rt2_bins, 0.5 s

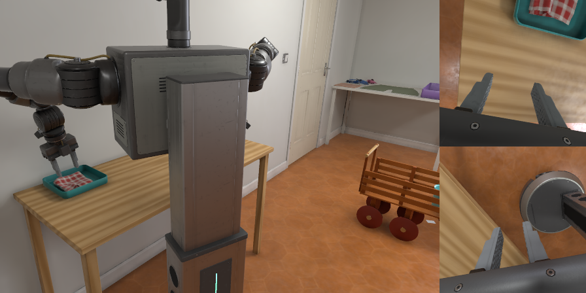R 285 -318 163, 0 7 -100, -100 4 0, 30. L 415 293 177, 12 -16 -98, 34 -92 19, 57. Base. Camera -788 381 692, 79 -49 -36, -52 -85 3

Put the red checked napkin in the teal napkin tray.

0 128 128 128 128 128 128 185 104 132 130 125 126 128 115 128 128 128
